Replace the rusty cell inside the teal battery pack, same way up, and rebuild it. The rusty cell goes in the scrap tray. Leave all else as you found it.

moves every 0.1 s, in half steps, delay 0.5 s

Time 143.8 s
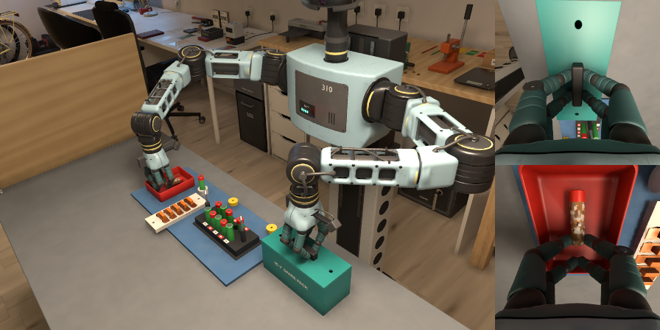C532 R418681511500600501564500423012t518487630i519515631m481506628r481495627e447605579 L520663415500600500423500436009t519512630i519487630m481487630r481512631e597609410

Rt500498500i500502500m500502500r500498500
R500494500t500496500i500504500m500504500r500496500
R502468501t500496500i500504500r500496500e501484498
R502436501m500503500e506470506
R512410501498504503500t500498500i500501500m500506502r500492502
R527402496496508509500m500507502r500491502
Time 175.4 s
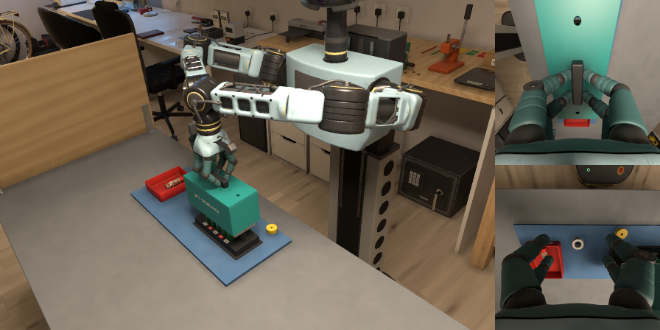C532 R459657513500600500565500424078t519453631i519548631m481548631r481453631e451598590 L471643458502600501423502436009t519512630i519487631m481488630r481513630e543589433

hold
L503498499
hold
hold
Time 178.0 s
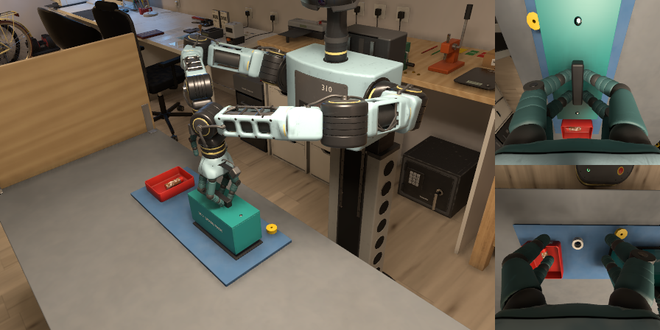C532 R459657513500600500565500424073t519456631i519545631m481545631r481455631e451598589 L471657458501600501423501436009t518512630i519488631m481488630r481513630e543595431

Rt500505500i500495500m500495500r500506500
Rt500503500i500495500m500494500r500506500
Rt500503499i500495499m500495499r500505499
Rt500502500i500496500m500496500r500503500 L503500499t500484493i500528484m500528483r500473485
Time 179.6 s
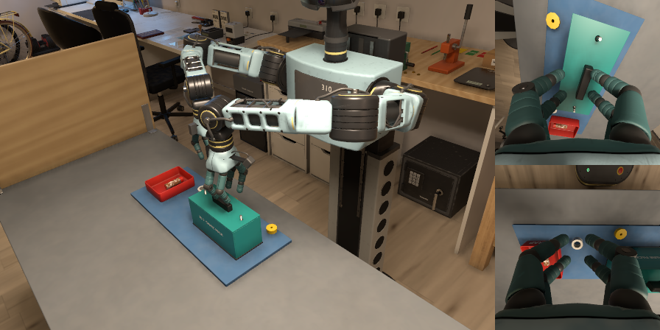C532 R460657512500600500565500424022t519481631i519519631m481519631r481481631e451598589 L478652458500600500449500414036t519526631i519474631m481474631r481525631e547591428

R535580456 L559574499501416498500e528510483
R515572481 L536604500501450498500e499528487
R502548497 L516610501e481536492
L508586503
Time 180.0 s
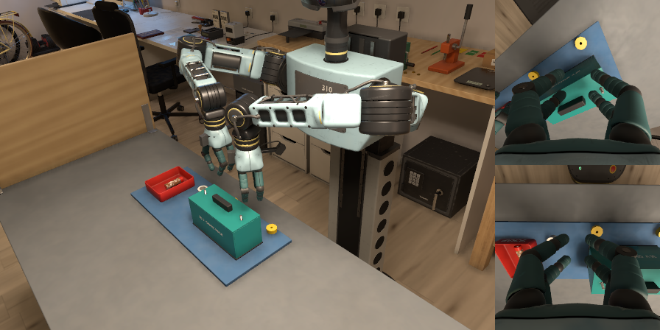C532 R470660496499600501565501424021t519481631i519519631m481519631r481481631e449595572 L493652456499600500522500402036t519526631i519474631m481474631r481526631e560585422

L503548502
L503518502
hold
hold
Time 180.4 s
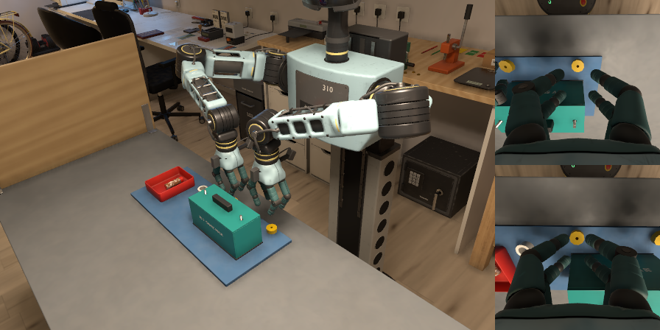C532 R476672488499600501565501424021t519481631i519519631m481519631r481481631e449598558 L503664456500600500564500423036t519526631i519474631m481474631r481526631e566585419

hold
hold
hold
hold
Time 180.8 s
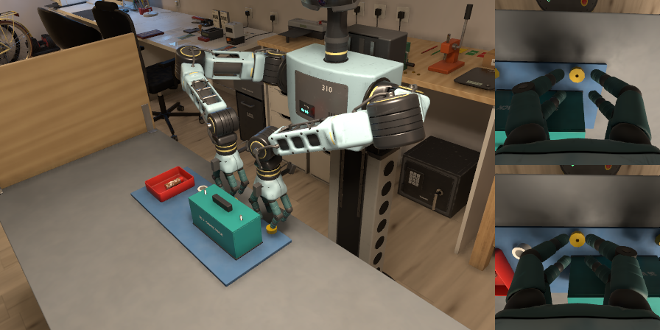C532 R475673489500600500565500424021t519481631i519519631m481519631r481481631e449599558 L503673456500600500565500424036t519526631i519474631m481474631r481526631e564589419

R502520501t500501499r500501500 L500520500t500496500i500505500m500504500r500496500
R502540501i500499500m500499500 L499540502498500499500
R502552501t500501500 L499552502t500496501i500505500m500504501
R502548501 L500548500t500496501i500505500m500504501r500496501
R501532503 L500530500t500496500m500504500r500496500
L502514501t500496499i500507498m500507498r500494499
Lt500489496i500518494m500518494r500483494
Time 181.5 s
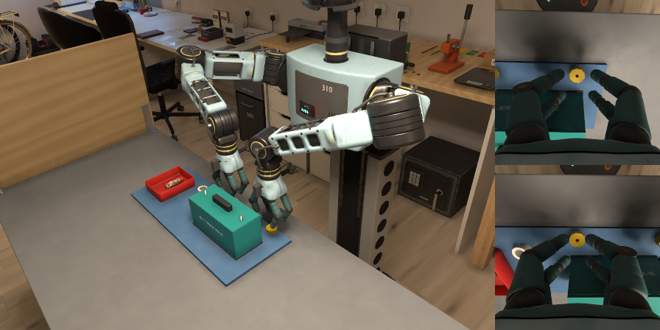C532 R475674489500600500565500424021t519481631i519519631m481519631r481481631e449600558 L503674456500600500565501424034t519525631i519475631m481474631r481525631e564590419

Lt500496499i500505498m500506498r500495498
Lt500502501i500496501m500497501r500503501
R502498501 Li500490503m500492503r500508503
Rt500505500i500496500m500496500r500504500 Lt500499502i500499503m500499503r500501503
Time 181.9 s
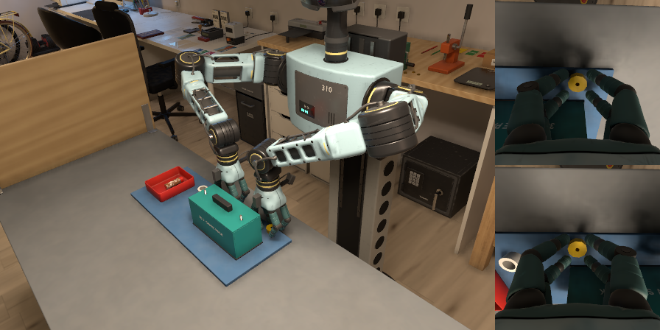C532 R475682489500600500565500424020t519482631i519518631m481518631r481482631e448603556 L503682456501600500565499424023t519520631i519481631m481479631r481520631e560593419

Li500502501m500502501r500498501
Rt500505500i500496500m500496500r500504500 Lt500495500i500504500m500504500r500495500
Rt500505500i500496500m500496500r500504500 Lt500494500i500506500m500506500r500494500
Ri500496500m500496500r500504500 Lt500496499i500504499m500505499r500496499
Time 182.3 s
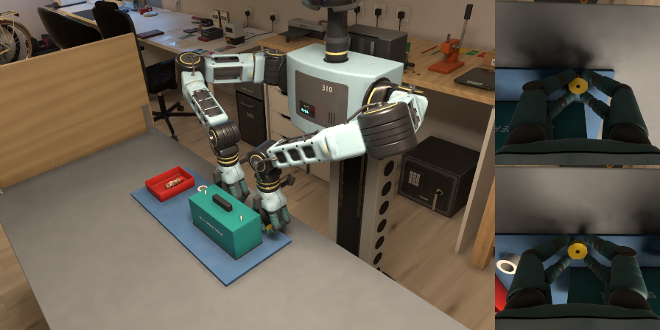C532 R475683489500600500565500424019t519482631i519518631m481518631r481482631e448604556 L503682456500600500565500424010t519514630i519488629m481488629r481513629e560594419

Ri500496500m500496500r500504500 Lt500492496i500512495m500512495r500489495
Rt500503498i500496498m500496498r500504498 Lt500488494i500518491m500517491r500483491
Rt500507496i500489495m500490495r500511495 Lm500517492r500483492
R502496501t500511494i500483491m500484491r500517491 L502496501
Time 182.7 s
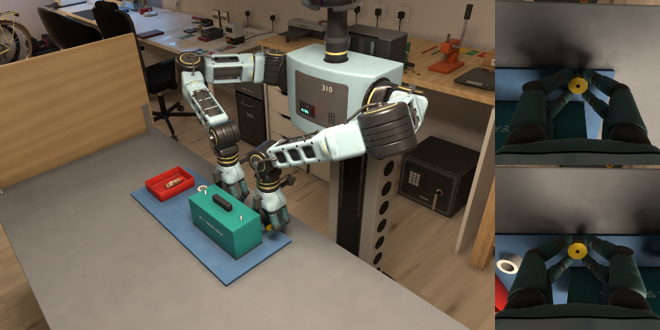C532 R475682489500600500565500424011t519487631i519514631m481515631r481485631e448604556 L503682456500600500565500424012t519514632i519486631m481486631r481514631e560594419

R502478501e502486501 L502478501i500513494r500487494
R502450501t499508496m500487494e503474507 L502452501t499492496m500513493
R502414501t499508497m500489495e504458515 L502416501r500486493
R502384501500498500500r500511495e507452519 L502390501500498500500e530454506
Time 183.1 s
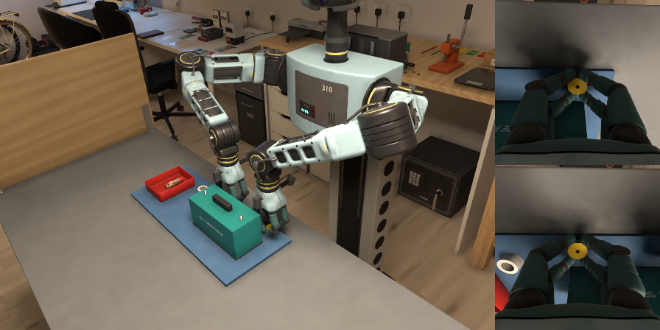C532 R475682489500600500565500424005t519490631i519511631m481511631r481489631e448604556 L503682456500600500565500424000t519507629i519492629m481493629r481508629e560594419

R500370500500484500500i500487494e508450517 L502372501500486500500e532448510
R498372496501462498500e509456511 L500372500500468500500e528448512
R492410490500426500500e506476502 L495406497500434500500e517458514
R487450487502394501500e503498492 L491446496500400500500e503466517
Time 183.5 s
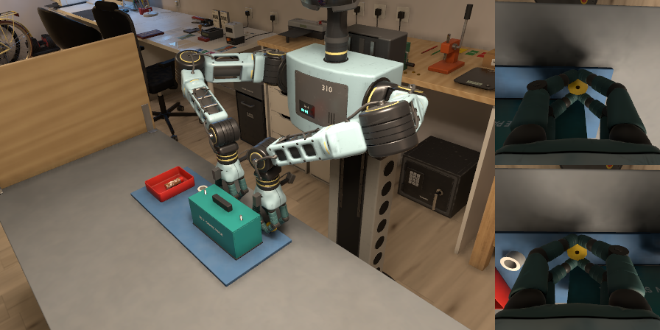C532 R475679489500600500565500424000t519494628i519506628m481505627r481495628e448602557 L503679456500600500565500424000t519506629i519494629m481494629r481506629e561592419

R482484483502372501500e500512486 L487480494501378498500e493474517
R481496482502364501500e498518484 L487494494500368500500e490476518
R483500482500362500500e498518484 L488498492500366500500e490476518
R485500483499362502500e498518484 L488500492500366500500e491476520
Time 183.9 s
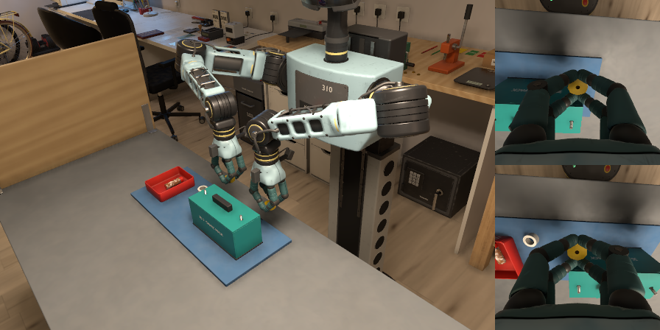C532 R475659488500600499571500429000t519494629i519507629m481505628r481495628e450594560 L503660456500600500570500429000t519506629i519494629m481494629r481506629e567584420

R485500483499362502500e498516484 L490498493500366500500e491476520
R485498483499364502500e500516486 L488498492499366502500e490476522
R484498484499376502500e499514487 L488498492499366502500e489474524
R487498487499394502500e500512490 L488500492499366502500e488474525
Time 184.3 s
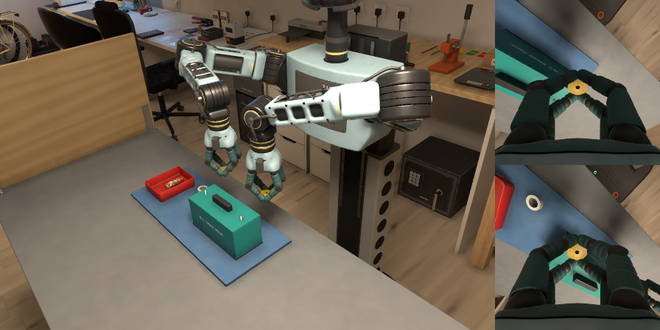C532 R472653486500600500599500489000t519494629i519507629m481505628r481495628e450594559 L500653455500600500599500484000t519506629i519494629m481494629r481506629e567579422

R493498493499430502500e500508493 L487498494499366502500e488488514
R499500497500464500500e501504496 L489498495499368502500e490498508
R502500501 L489498495499368502500e490508500
L488500492502368501500e488500507
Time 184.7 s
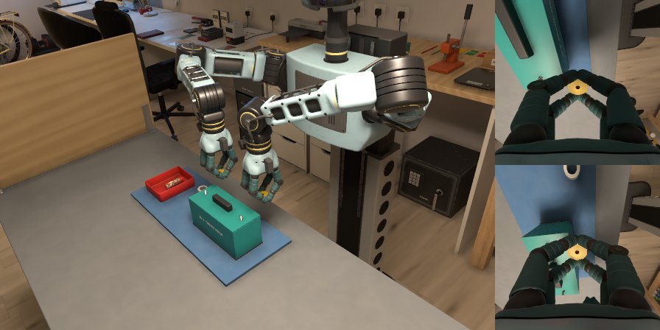C532 R469653482500600500577500564000t519494629i519507629m481505628r481495628e449597556 L498653453501600500581500559000t519506629i519494629m481494629r481506629e566574426

L490500493500378500500
L492498494500396500500
L497498498499432502500
hold
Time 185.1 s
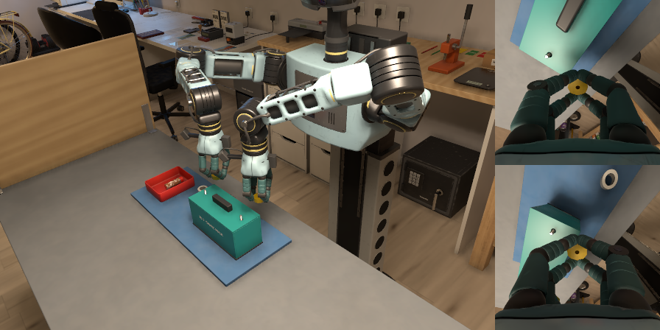C532 R467653481500600500538500593000t519494629i519507629m481505628r481495628e449598555 L496653452500600500515500599000t519506629i519494629m481494629r481506629e564571429

hold
hold
hold
hold
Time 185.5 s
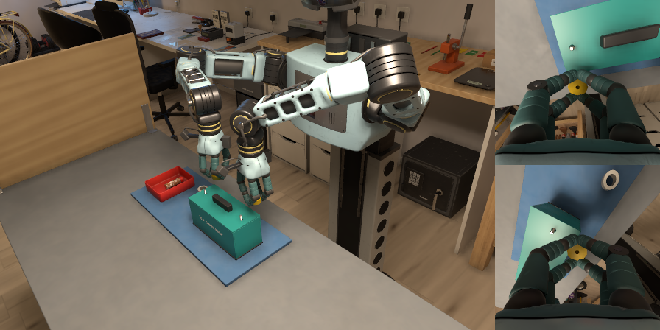C532 R467653481500600500537500593000t519494629i519507629m481505628r481495628e449598555 L494653450500600500446500584000t519506629i519494629m481494629r481506629e563570431

hold
L502500501501500498500
R498498499 L498500499
R481500482 L480502484
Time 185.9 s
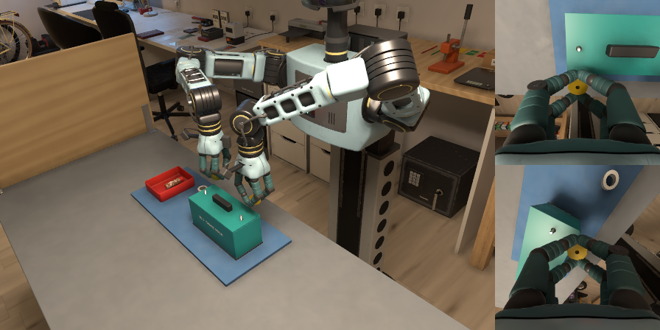C532 R467653481500600500537500593000t519494629i519507629m481505628r481495628e449598555 L493653450500600500434500575000t519506629i519494629m481494629r481506629e563569431

R461504464 L460504466
R453510456499500502500 L451512458
R458514459 L455516460
R474516475 L471518475e476530493
R490516491 L490516491e485526490
L500512500
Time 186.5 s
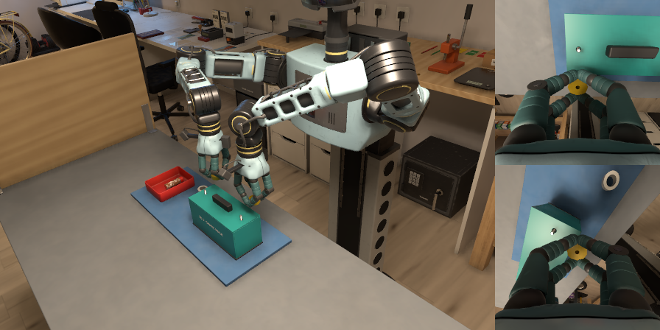C532 R467653480500600500537500593000t519494629i519507629m481505628r481495628e449598555 L493653450500600500434500575000t519506629i519494629m481494629r481506629e562570431

hold
hold
hold
hold
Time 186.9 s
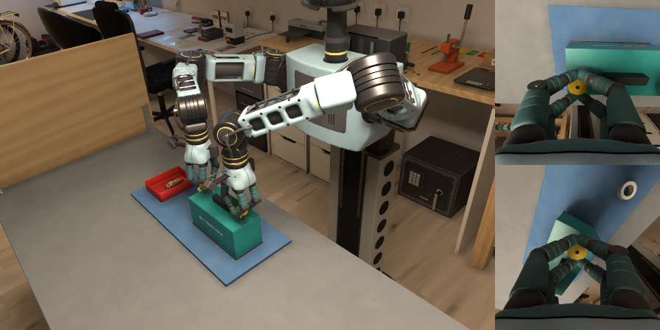C532 R459656473500600500537500593000t519494629i519507629m481505628r481495628e450600549 L485656443501600501434500575000t519506629i519494629m481494629r481506629e556575431

hold
R502506501 L502504501
R502510501500508500500 L502510501500508500500
R502512501500548500500 L502510501500546500500
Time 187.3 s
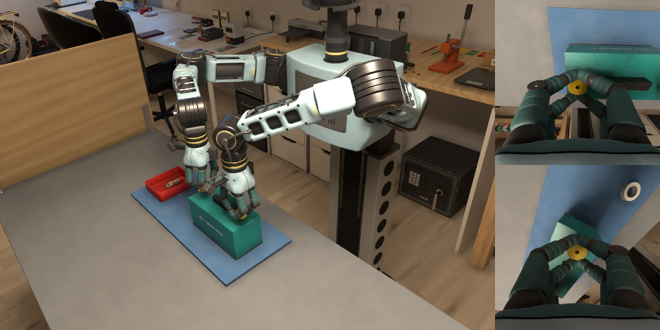C532 R459657473500600500537500593000t519494629i519507629m481505628r481495628e450601549 L484657443500600500434500575000t519506629i519494629m481494629r481506629e556577429

R502506501500592500500e502494497 L502506501500592500500
R502502501500626500500 L502502501500626500500
R502500501498638499500 L502502501500638500500e500528483
R500500500498642499500e503490495 L502502501500642500500
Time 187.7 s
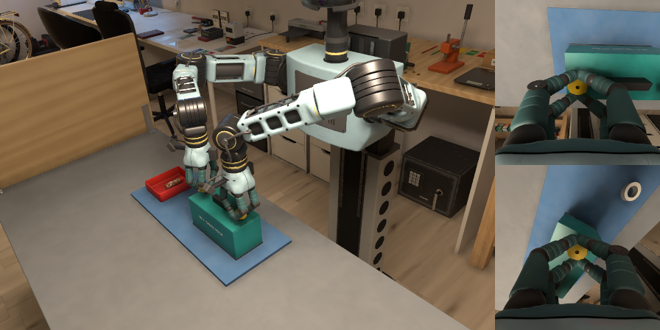C532 R459657473500600500537500593000t519494629i519507629m481505628r481495628e450601549 L484658443500600500434500575000t519506629i519494629m481494629r481506629e556577429

R502500501498642499500 L502502501500644500500
R502500501499642497500 L502502501500644500500e500526486
R502500501499642497500 L502502501500644500500
R501500503498644499500e503488499 L503502502500642500500
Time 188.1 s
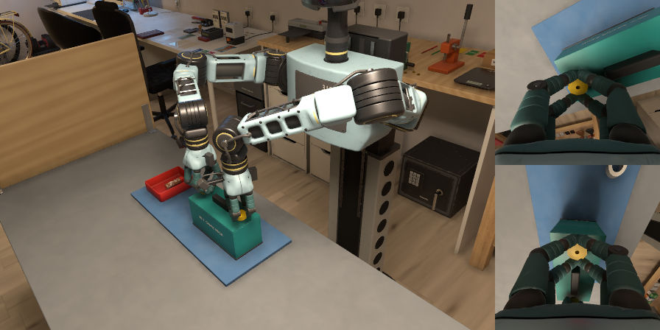C532 R459659473499600500578500562000t519494629i519506629m481505628r481495628e451600549 L484659443500600500480500598000t519506629i519494629m481496628r481505628e556580427

R501500503500644500500 L503502502501642498500
R501500503500644500500e505484496 L503502502501644498500e497522493
R502500501500642500500 L503502502500644500500
R502500501498642499500 L503502502500644500500
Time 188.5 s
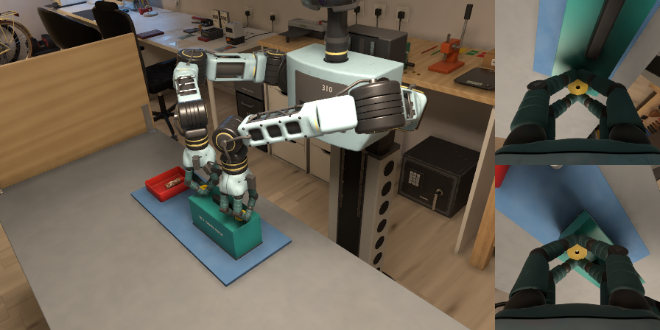C532 R459659472500600500599500484000t519494629i519506629m481505628r481495628e451599549 L484659443500600500559500580000t519506629i519494629m481496628r481505628e556585424

R502500501498642499500e504488498 L503502502500642500500e497520493
R502500501498644499500 L503500502500642500500
R502500501500642500500 L503500502500644500500
R502500501500642500500e505484496 L503502502500644500500e498518496
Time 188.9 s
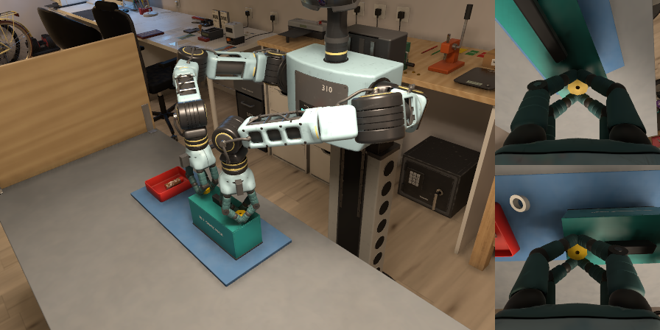C532 R459659473500600500554500416000t519495629i519506629m481505628r481495628e451597549 L484659443500600500600500510000t519505628i519494629m481496628r481505628e557589422

R502500501500642500500 L503502502498644499500
R502500501500644500500 L504500501498642499500
R502500501500644500500e508482496 L504502501500642500500e498516496
R502500501500644500500 L504502501500642500500
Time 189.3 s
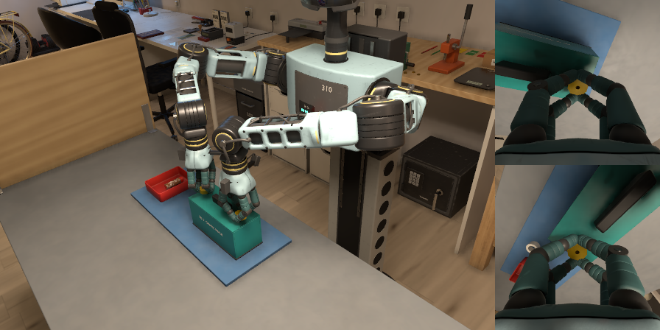C532 R459659473500600500474500404000t519494629i519506629m481505628r481495628e452594549 L484659443500600500574500433000t519505628i519494629m481496628r481505628e557592421

R502500501500642500500i500488494m500490495r500510495 L504500501500644500500
R502500501500642500500e511480495 L504502501500644500500e497514498
R502500501500642500500 L503500499500644500500
R502500501500642500500 L503502499500642500500
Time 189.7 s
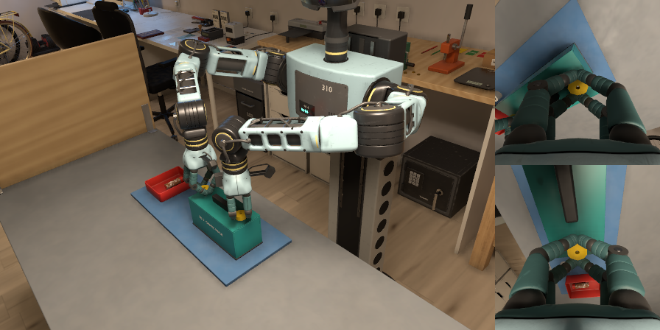C532 R459659473500600500411500455000t519494629i519506629m481505628r481495628e453592548 L484659443500600500499500400000t519505628i519494629m481496628r481505628e557595420

R502500501500636500500e512480493 L503502499500634500500e498512499
R502500501500596500500 L503500499500596500500
R502500501500552500500 L503500499500552500500
hold
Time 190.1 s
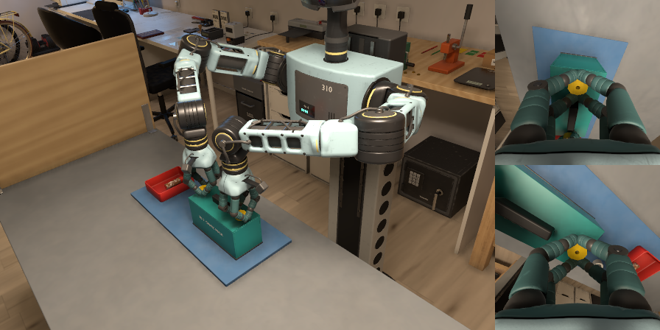C532 R459659473500600500407500536000t519494629i519506629m481505628r481495628e454589548 L484659443500600500425500434000t519505628i519495629m481496628r481505628e557597419

hold
hold
Rt499507497i500489495m500490496 L502502501t499493498m500511495r500489495
R502502501t499502499i500494497m500496498r500504498 Lt499498499i500506496m500505497r500495497
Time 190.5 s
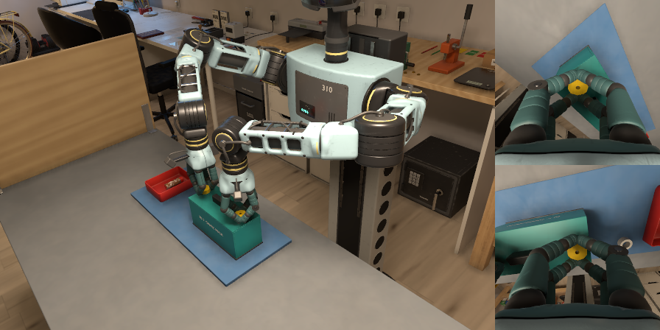C532 R459659473500600500452500588000t519494629i519506629m481505628r481495628e456585547 L484659443500600500400500498000t519505628i519495629m481496628r481505628e557599419

Rt499493501i500505500m500506501r500494501 L502504501500498500500t499507501i500495500m500493501r500506501
R502502501500490500500t499487502i500512502m500513503r500486503 L502504501500490500500t499513502i500487502m500485503r500513502
R502502501500452500500t499486502i500513503m500515503r500485503 L502504501500452500500t499514503i500486503m500484504r500515503
R500500500500408500500t500488502i500514503m500514503r500486503 L502502501500408500500t500512502i500486503m500485503r500515503e499494502
R502498501500374500500t500496500i500507501m500506501r500494501 L502498501500374500500t500505501i500493502m500494501r500509502
R502496501500362500500i500502500m500501500r500499500e490522500 L502494501500360500500t500501500i500498500m500499500r500502500
R502496504499358502500t500502500i500499500 L501494503500358500500t500498500r500499500e497486505
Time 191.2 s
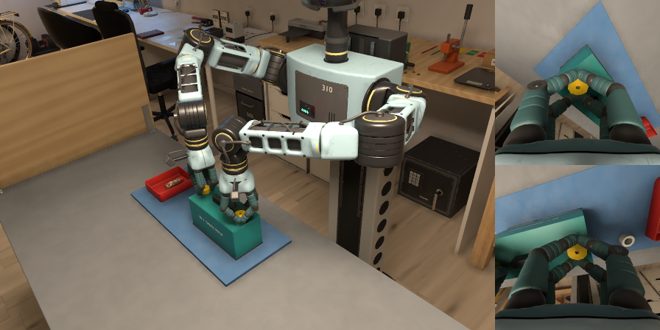C532 R459659473500600500455500590000t519493629i519507629m481506628r481494628e456585547 L484659443500600500400500502000t519507629i519494629m481495628r481506628e557599419

R502496501499358502500 L502496501498358499500
R502498501500358500500t500501500i500499500e493518500 L502498501498358499500i500501500r500498500e497484508
R502498501500358500500 L502496501500358500500
R502496501500358500500 L501496503500358500500
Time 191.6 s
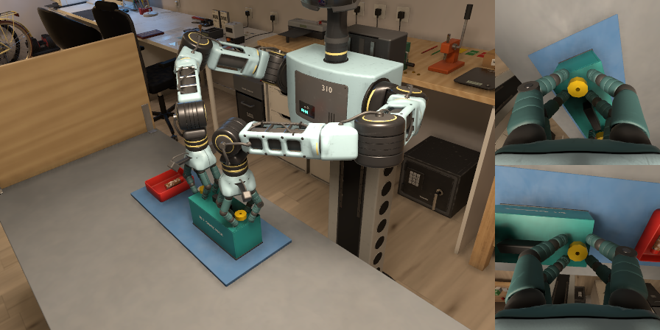C532 R459659472500600500423500563026t519479631i519521631m481521631r481479631e455587548 L484660443500600500408501460025t519521631i519480631m481479632r481521631e557598419

R502496501499358502500e496516499 L502496501500358500500e496484507
R502496501499358502500 L502496501500358500500
R501498503501358503500 L502496501500358500500
R501498503502358501500e497516498 L502496501500358500500e497482508
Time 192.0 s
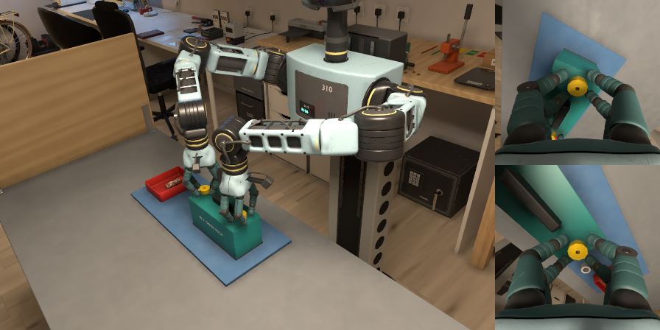C532 R459659473500600500401500486023t519480631i519520631m481520631r481480631e454590548 L484659443500600500468500405023t519519631i519480631m481480631r481520631e557596420

R502498501502358501500 L502496501500356500500
R502498501500358500500 L503498502500356500500
R502498501500356500500e497514498 L503498502500358500500e496480509
R502500501500356500500 L503498502500358500500
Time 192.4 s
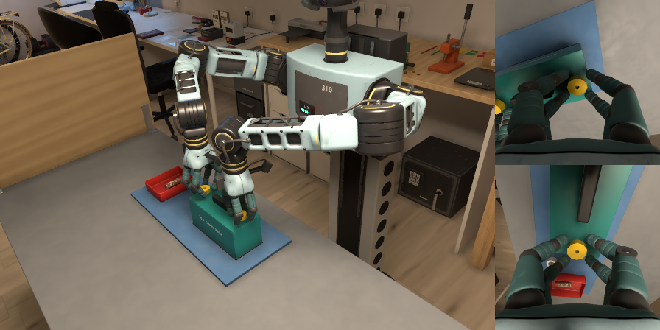C532 R459658472500600499444499417023t519481631i519520631m481520631r481480631e453593549 L484659443500600500548500412023t519519631i519481631m481480631r481519631e557593421

R502500501501358503500 L502498501500358500500
R502500501499358502500e498512499 L502498501500358500500e494480513
R502500501499358502500 L502498501500358500500
R502498501500358500500 L502498501500358500500
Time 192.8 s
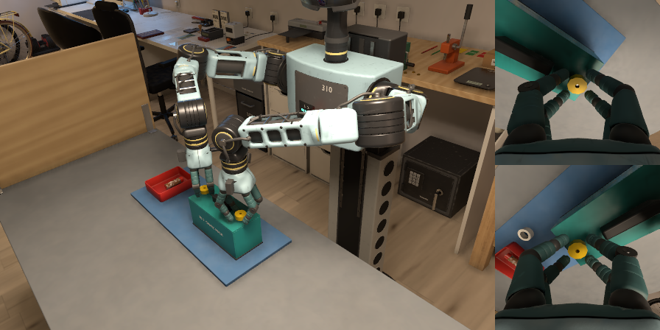C532 R459658473500600500524500403023t519481631i519520631m481520631r481480631e452596549 L484658443500600500597500478022t519519631i519481631m481480631r481519631e557590422

R503498502502358501500e499510497 L502500501500358500500e494478515
R502498501501358503500 L502500501498358499500
R503500502499358502500 L502498501498358499500
R502500501500358500500e498510499 L502498501498358499500e494474520
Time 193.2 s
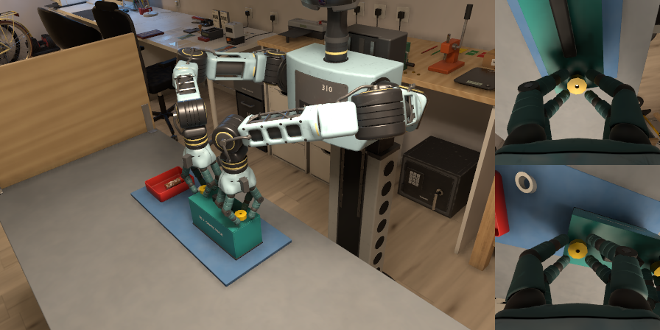C532 R459658472500600500588500453023t519481631i519520631m481520631r481480631e451598549 L484658443500600500582500557022t519519631i519481631m481480631r481519631e557587423

R501500503500364500500 L502498501499364502500
R502498501500404500500 L502498501499404502500
R503498502499448502500 L503498502500448500500
hold
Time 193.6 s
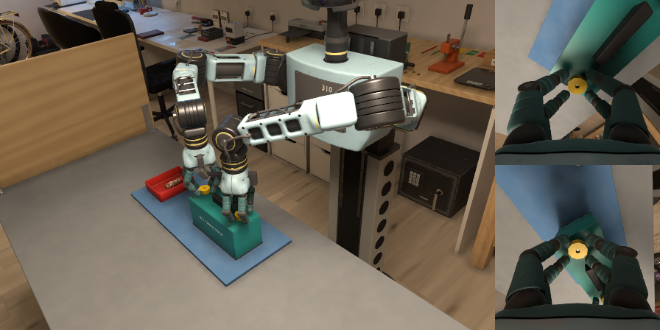C532 R459658473500600500594500534023t519481631i519520631m481520631r481480631e451600549 L484658443501600500513500599022t519519631i519481631m481480631r481519631e556583426

R502500501
L502500501
hold
hold
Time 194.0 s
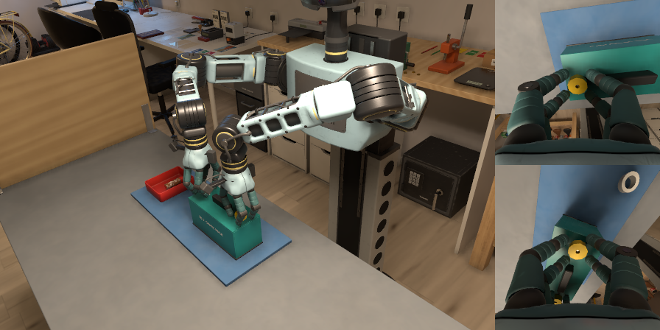C532 R459658473500600500544500590023t519481631i519520631m481520631r481480631e450601549 L484658443500600500440500580022t519519631i519481631m481480631r481519631e556578429

Rt500505500i500494500m500495500r500505500 Lt500494500i500505500m500506500r500494500
hold
Rt500505500m500495500r500505500 Lt500494500i500505500m500506500r500494500
Rt500505500i500494500m500495500r500505500 Lt500494500i500506500m500506500r500494500
Rt500505500i500494500m500495500r500505500 Li500505500m500505500r500495500
